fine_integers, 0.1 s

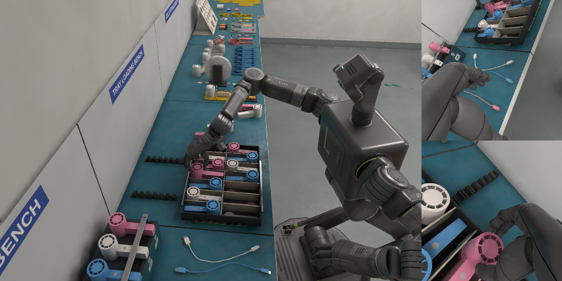R 602 -119 863, -1 2 -100, 100 9 -1, 43, tips 16 17 124, 24 74 125, 6 75 125, -10 42 56, -22 42 51. L 277 440 1030, 0 0 -100, -62 78 0, 96, tips 15 12 123, 21 -106 124, 4 -106 125, -13 -107 122, -28 -104 102. Base. Camera 633 759 1736, -8 -77 -64, -100 10 0
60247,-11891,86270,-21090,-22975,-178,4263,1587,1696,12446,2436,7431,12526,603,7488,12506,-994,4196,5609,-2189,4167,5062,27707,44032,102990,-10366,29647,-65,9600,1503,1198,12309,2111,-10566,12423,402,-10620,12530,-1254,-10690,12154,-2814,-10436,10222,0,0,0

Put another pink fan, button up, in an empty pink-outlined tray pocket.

60325,-11911,84878,-21092,-22969,-145,2814,1727,4392,11740,2259,6075,12236,590,6137,12114,-1041,4139,5687,-2122,4090,5095,27705,44036,102994,-10357,29638,-75,9600,1502,1197,12309,2111,-10565,12424,402,-10619,12530,-1256,-10691,12154,-2816,-10436,10223,13,-16,2
